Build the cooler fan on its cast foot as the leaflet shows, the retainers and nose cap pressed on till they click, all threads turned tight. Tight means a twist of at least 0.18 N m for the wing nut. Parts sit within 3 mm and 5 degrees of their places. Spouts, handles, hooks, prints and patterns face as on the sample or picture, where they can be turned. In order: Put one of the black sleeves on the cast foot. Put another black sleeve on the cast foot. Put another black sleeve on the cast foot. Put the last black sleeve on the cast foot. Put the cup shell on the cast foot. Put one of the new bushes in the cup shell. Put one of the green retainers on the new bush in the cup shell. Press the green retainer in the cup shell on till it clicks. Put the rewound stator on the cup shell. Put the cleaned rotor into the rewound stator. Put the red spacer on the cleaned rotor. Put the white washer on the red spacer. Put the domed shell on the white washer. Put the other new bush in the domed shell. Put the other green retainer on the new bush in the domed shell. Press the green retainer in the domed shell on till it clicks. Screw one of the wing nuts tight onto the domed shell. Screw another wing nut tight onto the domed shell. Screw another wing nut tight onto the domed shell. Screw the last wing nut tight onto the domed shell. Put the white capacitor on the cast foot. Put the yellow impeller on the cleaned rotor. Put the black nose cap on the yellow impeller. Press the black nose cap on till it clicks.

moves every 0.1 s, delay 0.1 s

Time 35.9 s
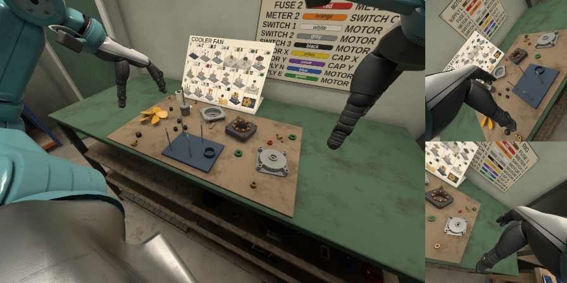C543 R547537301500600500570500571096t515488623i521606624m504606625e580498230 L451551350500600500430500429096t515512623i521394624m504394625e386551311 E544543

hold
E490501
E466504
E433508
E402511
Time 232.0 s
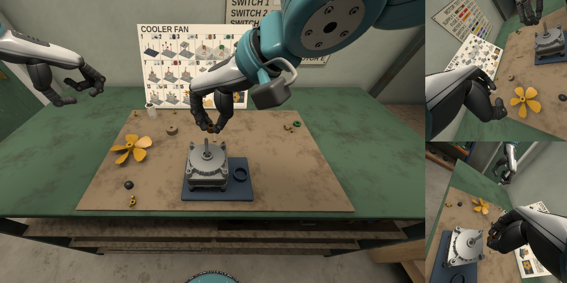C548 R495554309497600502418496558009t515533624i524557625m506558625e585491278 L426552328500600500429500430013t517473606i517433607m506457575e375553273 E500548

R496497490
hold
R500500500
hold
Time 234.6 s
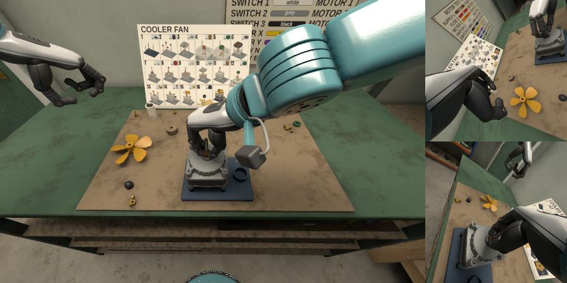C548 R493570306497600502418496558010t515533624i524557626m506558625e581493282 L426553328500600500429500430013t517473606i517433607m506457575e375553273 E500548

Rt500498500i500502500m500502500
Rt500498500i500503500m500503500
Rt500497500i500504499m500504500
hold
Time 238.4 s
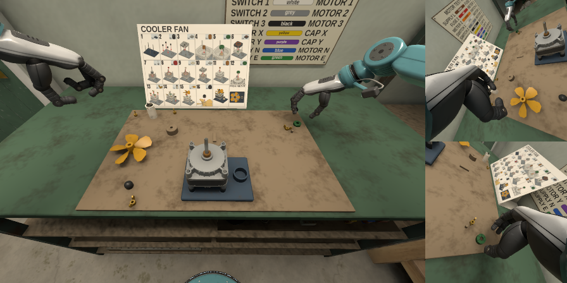C548 R577587364500600499418501558040t515520624i524574625m506574625e609532283 L426552328500600500429500430013t517473606i517433607m506457575e375553273 E500548

hold
R498506499
R497513497
R496518495
R496519495
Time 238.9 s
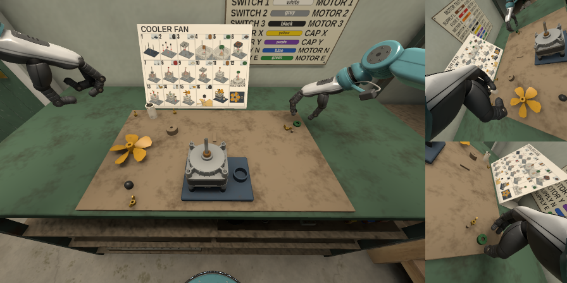C548 R576591363501600500419501558040t515520624i524574625m506574625e610534282 L426552328500600500429500430013t517473606i517433607m506457575e375553273 E500548

R496517496
R498512498
R499506499
R500502500
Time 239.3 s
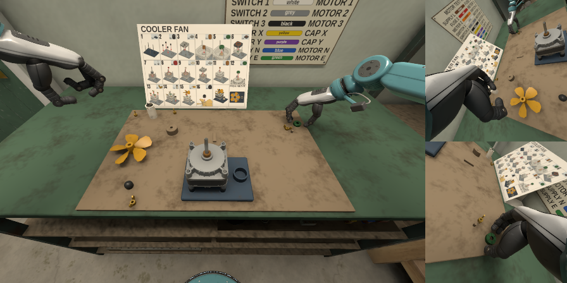C548 R575597362501600499419501558040t515520624i524574625m506574625e611536282 L426552328500600500429500430013t517473606i517433607m506457575e375553273 E500548

hold
Rt500506500i500496500m500496500
hold
Ri500496500m500496500
Rt500505500i500496500m500496500
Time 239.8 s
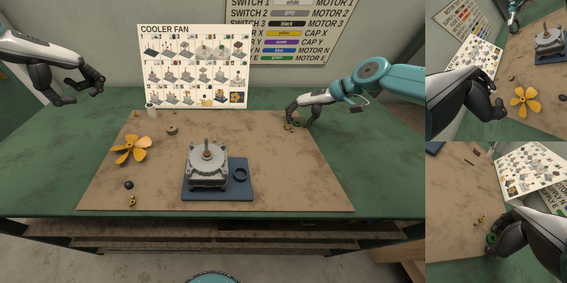C548 R575597362501600500419501558032t515524624i524570625m506571625e611536282 L426552328500600500429500430013t517473606i517433607m506457575e375553273 E500548

Rt500504500i500496500m500496500
Rt500504500i500496500m500496500
Rt500505500i500496500m500496500
Rt500505500i500496500m500496500
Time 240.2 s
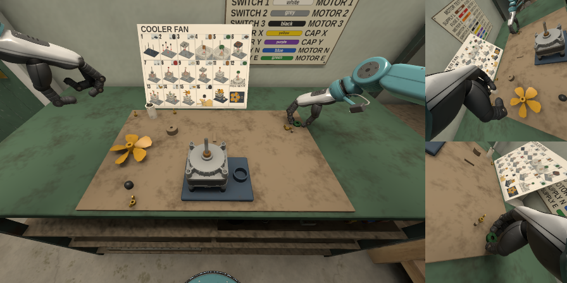C548 R575597362501600499419501558024t515527625i524566625m506566625e611536282 L426552328500600500429500430013t517473606i517433607m506457575e375553273 E500548

Rt500505499i500496500m500496500
Rt500502499i499500500m501500500
Rt501507498i499499499m500498499
Rt501512497i499496499m500496498
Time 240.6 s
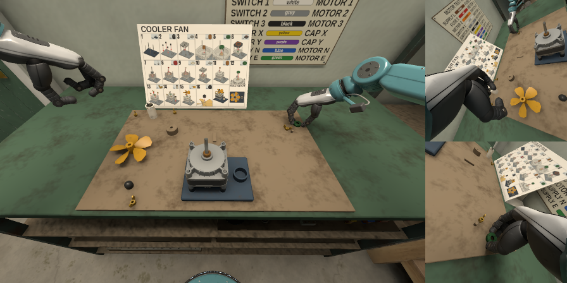C548 R575597362501600499419501558021t515528625i524564625m507564625e611536282 L426552328500600500429500430013t517473606i517433607m506457575e375553273 E500548

Rt501515496i499494498m499494497
hold
Rt501513497m500494498
hold
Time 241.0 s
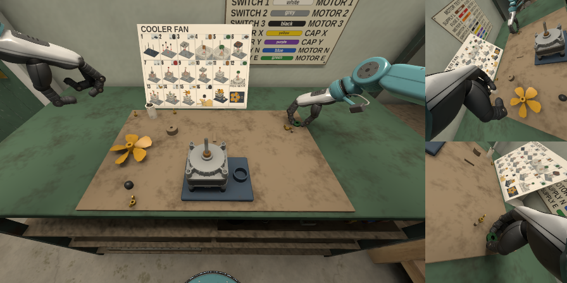C548 R575597362501600500419501558019t515530624i524563625m506564625e611536282 L426552328500600500429500430013t517473606i517433607m506457575e375553273 E500548

hold
hold
R500492500
R498482499
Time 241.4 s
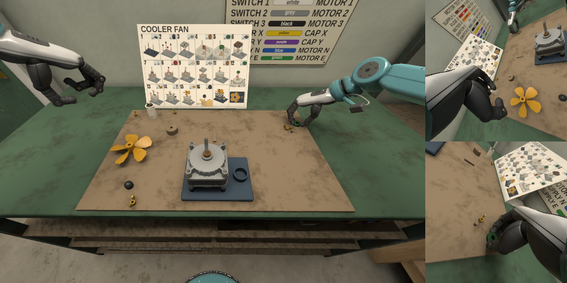C548 R575597362501600499419501558019t515530624i524564625m506565625e611536282 L426552328500600500429500430013t517473606i517433607m506457575e375553273 E500548

R489470493e503482494
R479466486e504478492
R468470478e506478488
R460478472
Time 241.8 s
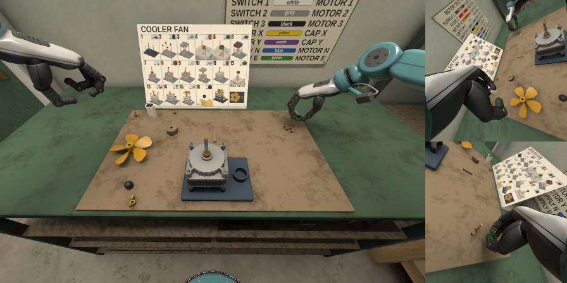C548 R569585358501600500419501558019t515530624i524564625m506565625e613528279 L426552328500600500429500430013t517473606i517433607m506457575e375553273 E500548

R456481470
R455482469
R455482469e495479497
R455483469
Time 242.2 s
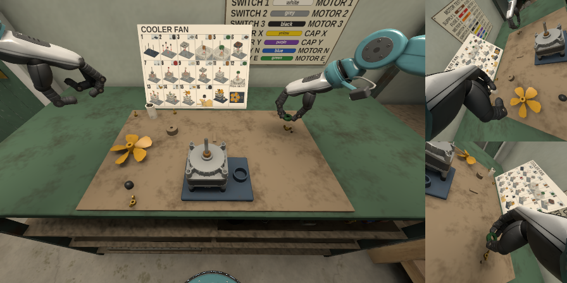C548 R551577346501600500419501558019t515530624i524564625m506565625e613521276 L426553328500600500429500430013t517473606i517433607m506457575e375553273 E500548

R455482469
R455482469
R455482470
R455482470e480473504
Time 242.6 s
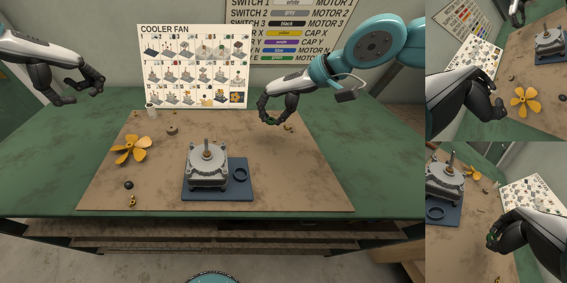C548 R532570333501600500419501558019t515530624i524564625m506565625e608512277 L426552328500600500429500430013t517473606i517433607m506457575e375553273 E500548

R455483469e476471504
R455483469e473472504
R455482469e470473504
R456482470e468473502
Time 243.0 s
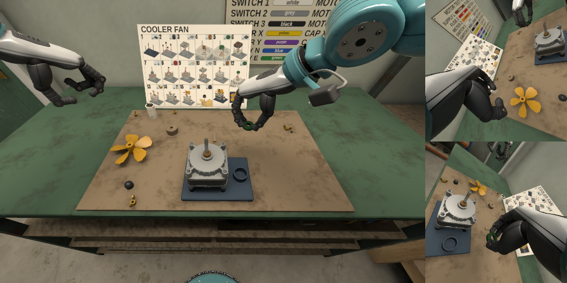C548 R514562320501600500419501558019t515530624i524564625m506565625e597500278 L426552328500600500429500430013t517473606i517433607m506457575e375553273 E500548

R458483471e468475501
R462486474t500512497e469479500
R471489481e476484499
R481493488e484490499
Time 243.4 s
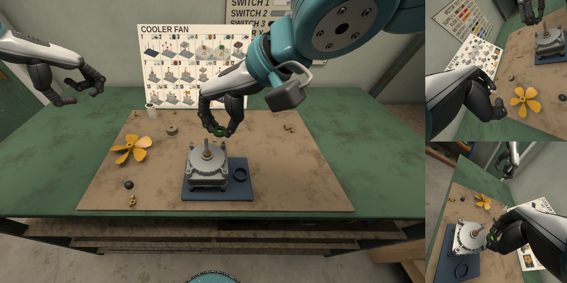C548 R497556309501600500419501558019t515530625i524563625m506565625e585491278 L426552328500600500429500430013t517473606i517433607m506457575e375553273 E500548

R491496494
hold
hold
hold
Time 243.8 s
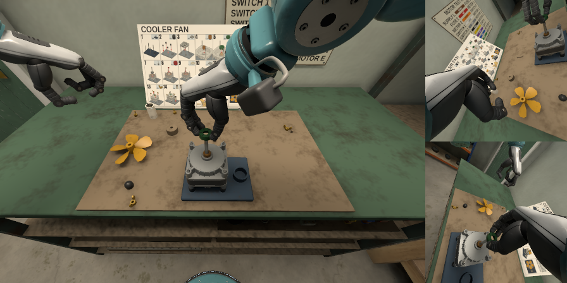C548 R493555306501600500419501558019t514530625i524563625m506565625e582489278 L426553328500600500429500430013t517473606i517433607m506457575e375553273 E500548

hold
R500502500
R500504500
R500506499
R500507500
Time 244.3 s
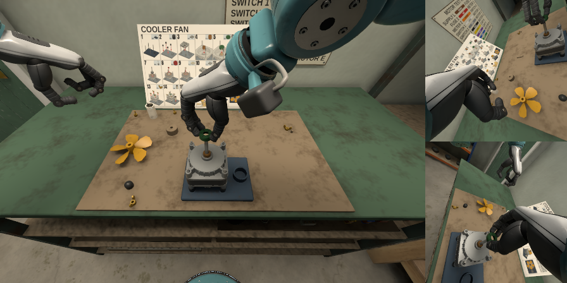C548 R493556306501600500419501558019t514530625i524563625m506565625e582490278 L426553328500600500429500430013t517473606i517433607m506457575e375553273 E500548

R500509500t501512496i499495499m499493497
R500511500e500506506
R500516500e501511510
R501520500
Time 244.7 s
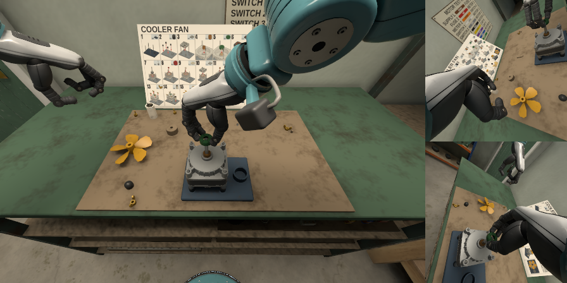C548 R493560306501600500419501558019t515531624i524564625m505564625e582492281 L426552328500600500429500430013t517473606i517433607m506457575e375553273 E500548

R500520500
R500517500
R500513500
R500509500
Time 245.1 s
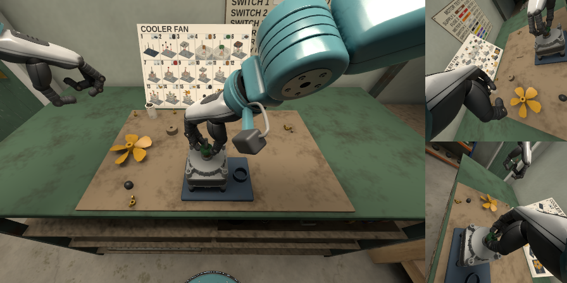C548 R494567306501600500419501558018t515531624i524564625m505564625e581494283 L426552328500600500429500430013t517473606i517433607m506457575e375553273 E500548

hold
hold
hold
Rt500506499i500497499m500497499
Rt501500500i500499500m500499500
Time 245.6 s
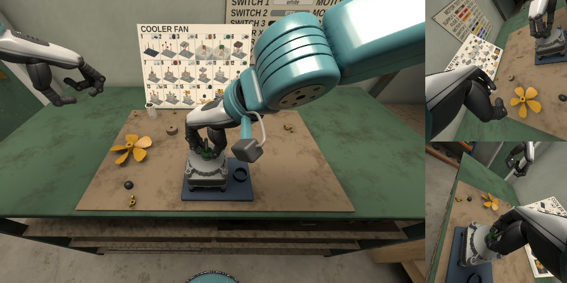C548 R493569306501600500419501558018t515531624i524564625m505564625e581494283 L426552328500600500429500430013t517473606i517433607m506457575e375553273 E500548

Rt500499500i500501500m500501500
Rt500499500i500502500m500502500
Rt500499500i500503500m500502500
Rt500498500i500503500m500503500
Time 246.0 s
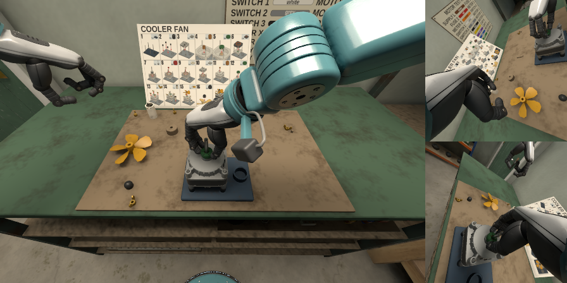C548 R493569306501600500419501558023t515529624i524566625m505566625e581494283 L426552328500600500429500430013t517473606i517433607m506457575e375553273 E500548

hold
Rt500497500m500501500
Rm501500500
Rm501500500
Rt501499500
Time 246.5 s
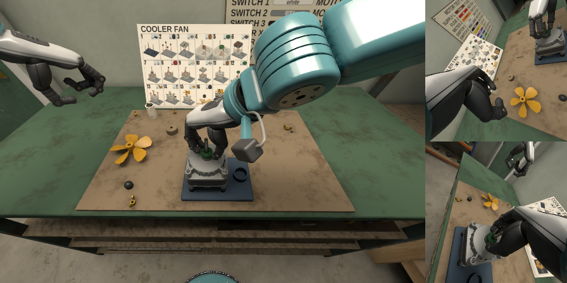C548 R493569306501600500419501558028t515525624i524568625m506568625e581494283 L426552328500600500429500430013t517473606i517433607m506457575e375553273 E500548

hold
Ri499501500m500501500
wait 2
R500497500
R500494500
R500492500
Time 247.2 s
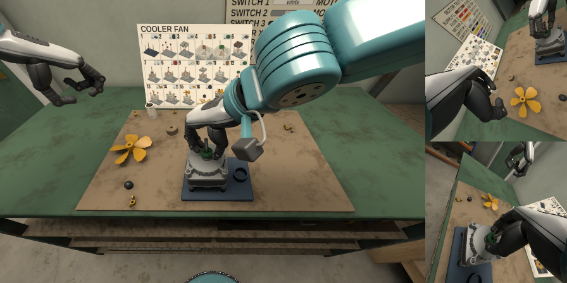C548 R493568306501600500419501558029t515525624i523569625m506569625e581494283 L426552328500600500429500430013t517473606i517433607m506457575e375553273 E500548

R500493500
R500495500
hold
hold
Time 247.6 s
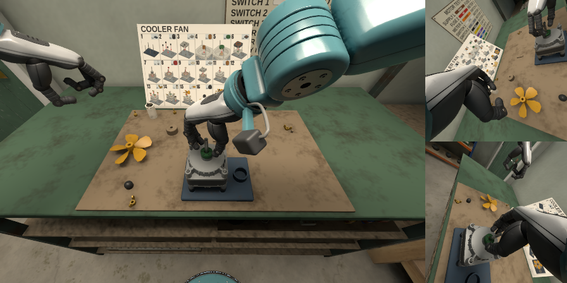C548 R493566306501600500419501558029t515525624i523569625m506569625e582494283 L426552328500600500429500430013t517473606i517433607m506457575e375553273 E500548

Rt500503500i500497500m500498500
Rt500508500i500492500m500492500
Rt500511500i500488500m500489500
Rt500505499i500497499m500498499
Rt502519494i499491497m500492497
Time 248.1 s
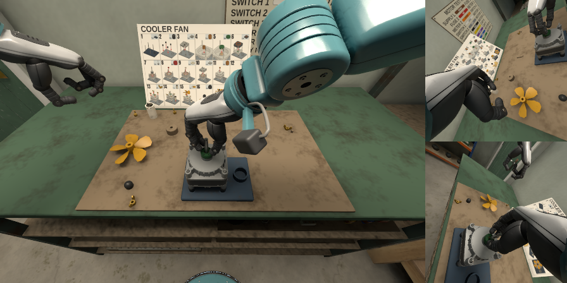C548 R493566306501600500419501558011t515534624i524560625m506561625e582494283 L426552328500600500429500430013t517473606i517433607m506457575e375553273 E500548

Rt500502500i500497500m500497500
Rt501508497i499495499m500495499
Rt502519491i498489496m499491496
R500501501t504528484i498486493m499488493
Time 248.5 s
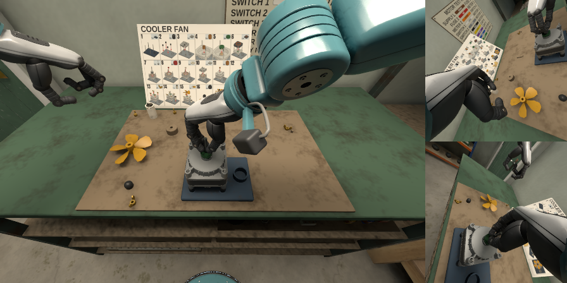C548 R493566306501600500419501558000t516543621i523554624m506557624e582494283 L426552328500600500429500430013t517473606i517433607m506457575e375553273 E500548

R500504501t503523488i498489495m499489494
R500506501t503523488i498490496m500489495
R498509501t503523488i497489496
R498511502t503520490i498490496m500495499
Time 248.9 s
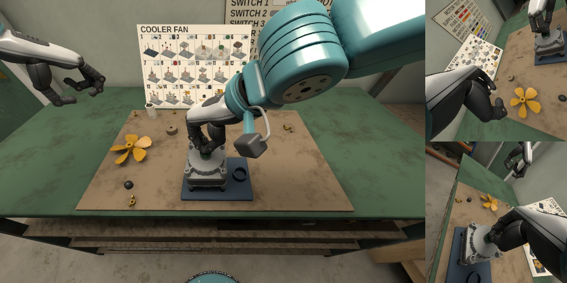C548 R494567306500600500419500558000t517547620i523552623m506548619e582494283 L426552328500600500429500430013t517473606i517433607m506457575e374553273 E500548

R498514501500500500500t502516493i498491497m500498500
R499517501t501511496i499495498m500501501
R499517501t501506499i499498500m500504503e494502505
Rt500502500i500501501m500507504
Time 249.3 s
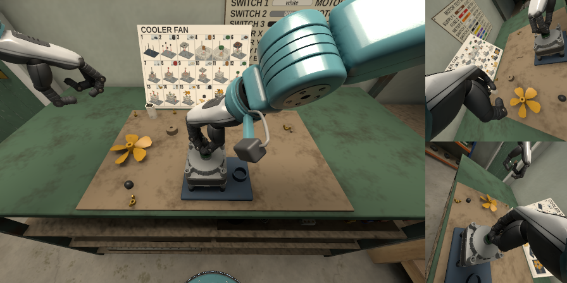C548 R493568307499600501419498558000t516544621i523550623m505547620e581494284 L425552329500600500429500430013t517473606i517433607m506457575e374553273 E500548

Rt500494502i501505502m501510505
Rt500492503i501506502m501510505 L499501502500500500500
Rt500494503m501508504
Rt500498502i501504502m501505503
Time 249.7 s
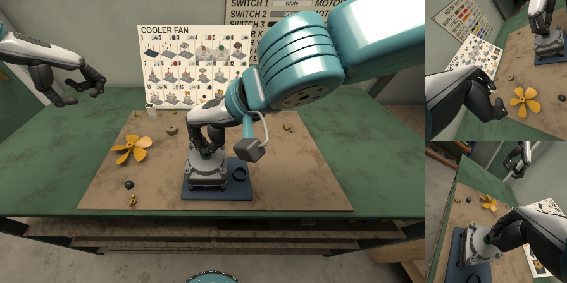C548 R493568307499600501419498558000t516544621i523550623m506552622e581494284 L426553329500600500429500430013t517473606i517433607m506457575e374553273 E500548

Rt501502500i500502501m500502501
R499514501t501504499i500501500
R499510501t500502500i500502501
R499506501t500501500m501503501
R499503501
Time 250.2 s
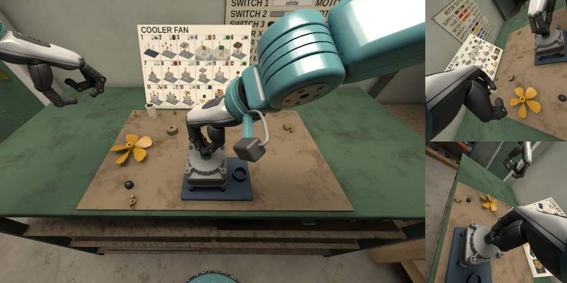C548 R494568306500600500419499558000t515544621i523550623m506551622e581494283 L426552328500600500429500430013t517473606i517433607m506457575e374553273 E500548

R499501501t501500500i500503501m501504501
R499499501t500494502i501507502m500507503
R499498501t499488502i501512502m500511503
Rt499487502i501513502m501512503
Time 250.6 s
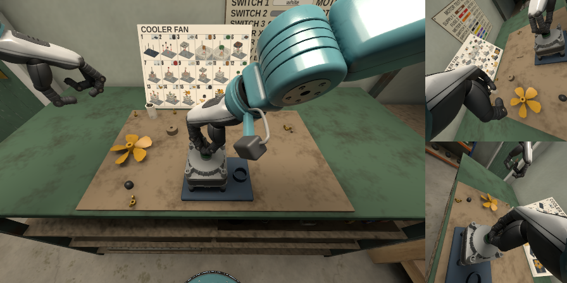C548 R494567306500600500419500558001t516539623i523553624m506555623e582494283 L426552328500600500429500430013t517473606i517433607m506457575e375553273 E500548

Ri501513502m501511502
hold
Ri500501500m500501500
hold
hold
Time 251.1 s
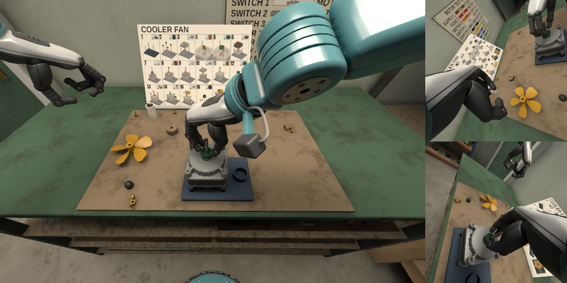C548 R494567306500600500419500558021t515530624i524565625m507565625e582494283 L426552328500600500429500430013t517473606i517433607m506457575e375553273 E500548

R500493500
R500483500
R499470501
R497464500500499500500t500498500i500502500m500502500e503493491
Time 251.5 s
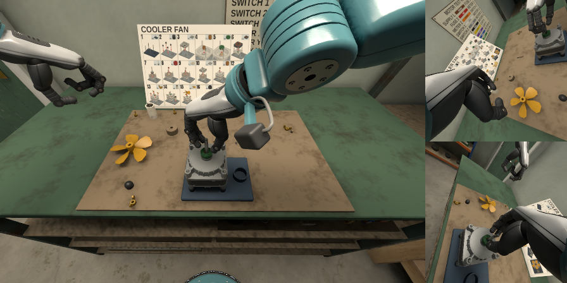C548 R493560306500600500419500558020t515530624i524565625m507565625e583493281 L426552328500600500429500430013t517473606i517433607m506457575e375553273 E500548

R486474496500493500500e494496499
R474492491500487500500e483502510
R466512489500483500500e473509519
R464526489500482500500e469514523
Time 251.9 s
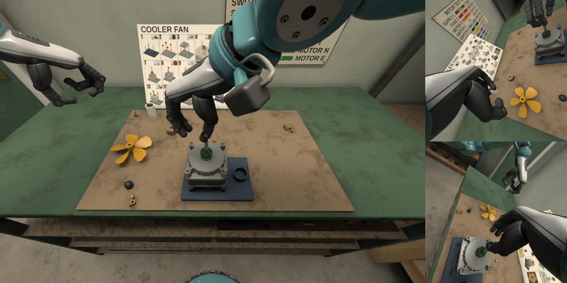C548 R484555303500600500411500545024t515528624i524567625m507567625e577493284 L426552328500600500429500430013t517473606i517433607m506457575e375553273 E500548

R463532489499482500500e466519525
R463532489500482500500e465522524
R463533489500482500500e463525522
R463533489500482500500e464526519
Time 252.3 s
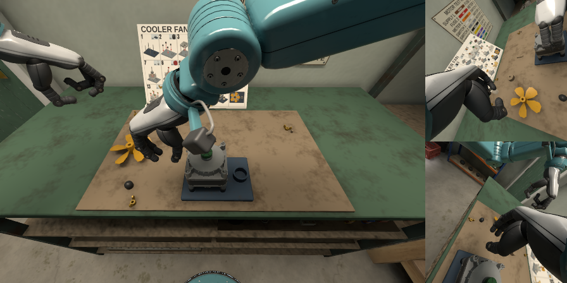C548 R469569299501600500402501520024t515528624i524567625m507567625e562502294 L426552328500600500429500430013t517473606i517433607m506457575e375553273 E500548

R463532489500482500500
R463531489500483501500
R466529489500484501500e468541514
R471526491500486500500e474545512
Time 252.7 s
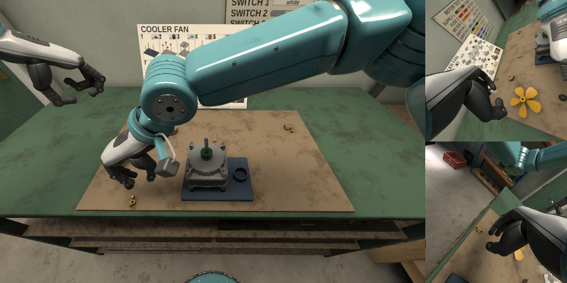C548 R454582294501600500400501495024t515528624i524567625m507567625e547516300 L426552328500600500429500430013t517473606i517433607m506457575e375553273 E500548

R479520494500489500500e481543509
R486513496500493500500e487532505
R493506498e494516502 L500500500
hold
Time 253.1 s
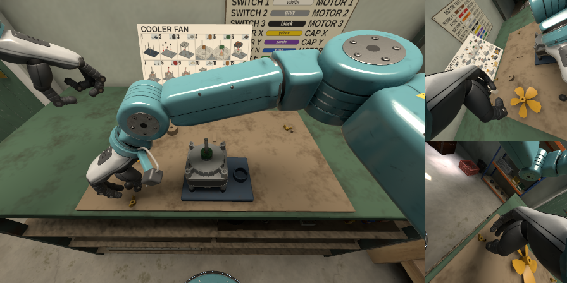C548 R447588292502600500401502484024t515528624i524567625m507567625e541529303 L426552328500600500429500430013t517473606i517433607m506457575e375553273 E500548

hold
hold
hold
R501507497500501501500e500506501
R501514493500503501500e501513502
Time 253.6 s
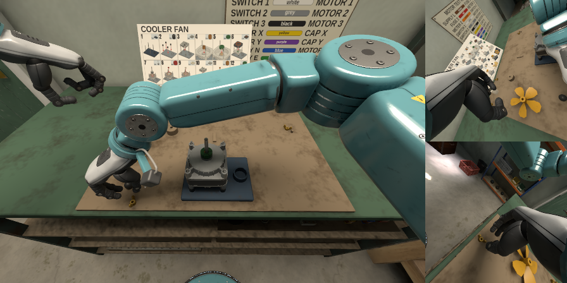C548 R447588292501600500401501484024t515528624i524567625m507567625e541530303 L426552328500600500429500430013t517473606i517433607m506457575e375553273 E500548

R501518492500504500500e502521503
R501517495500503500500e500522502
R500515497500502500500e502519502
R500512499e500515501
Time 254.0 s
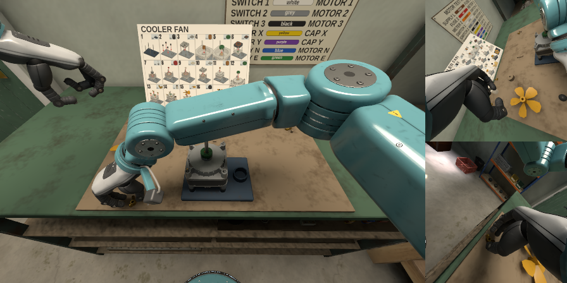C548 R448595289501600500401501489024t515528624i524567625m507567625e542538304 L426552328500600500429500430013t517473606i517433607m506457575e375553273 E500548

R500507499
R500502500
hold
Rt500502500i500497500m500497500
Rt500504500i500495500m500495500
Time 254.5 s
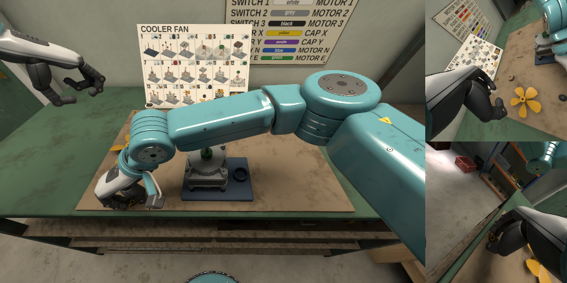C548 R448597289501600500401501489024t515528624i524566625m507567625e542540304 L426552328500600500429500430013t517473606i517433607m506457575e375553273 E500548

Rt500504500i500495500
Rt500504500i500494500m500495500
Rt500503500i500494500m500495500
R500501500t500503500i500494500m500495500
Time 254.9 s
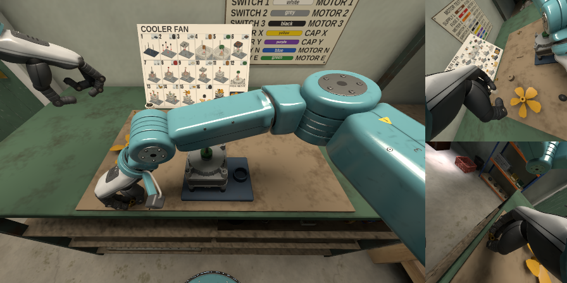C548 R448597289501600500401501489014t515532624i524561626m507561625e542540304 L426552328500600500429500430013t517473606i517433607m506457575e375553273 E500548

Rt500503500i500494499m500495500
Rt500503500i500493499m500495500
Rt500504500i500494500m500495500
Rt500501500i499500500m500499500
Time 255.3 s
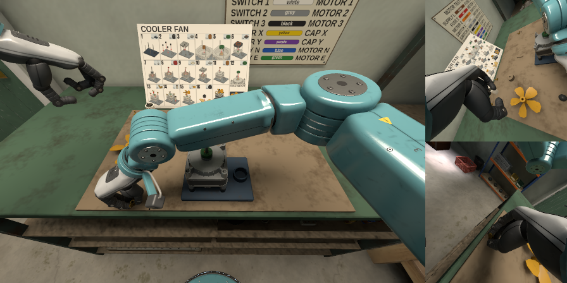C548 R447597289501600500401501489006t515534624i525554626m507555626e542540304 L426552328500600500429500430013t517473606i517433607m506457575e375553273 E500548

Rt501505498i499499499m500499499
Rt501508497i499499498m499498498
hold
Ri499496498m500496498
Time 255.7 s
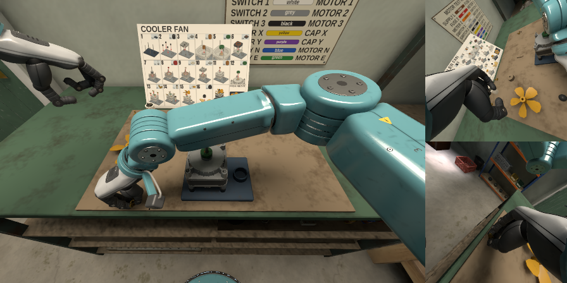C548 R448597289501600500401501489004t515536624i524555625m506555625e542540304 L426552328500600500429500430013t517473606i517433607m506457575e375553273 E500548

Ri499495499
hold
hold
hold
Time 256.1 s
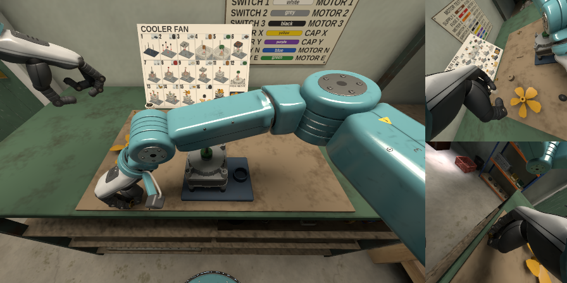C548 R447597289501600500401501489004t515536624i524554625m507555625e542540304 L426552328500600500429500430013t517473606i517433607m506457575e375553273 E500548

R500497500
R500491500e501504500
R501481500e503504500
R505473501
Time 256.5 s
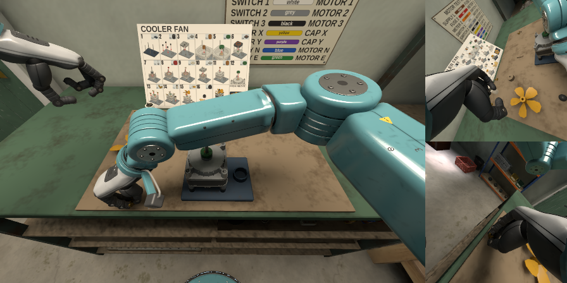C548 R448594289501600500401501489004t515536624i524554626m507554625e542541304 L426552328500600500429500430013t517473606i517433607m506457575e375553273 E500548

R517468504500499500500
R529466507500498500500
R539468509500498500500
R543471509500498500500
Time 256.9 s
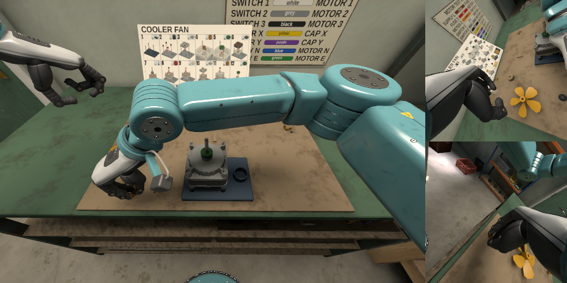C548 R456582291501600500401501487004t515536624i524554625m507554625e553536305 L426553328500600500429500430013t517473606i517433607m506457575e375553273 E500548

R544472509500498500500
R544472509500498500500e541490496
R541474509499498499500e537490494
R536479508499498499500e532492493
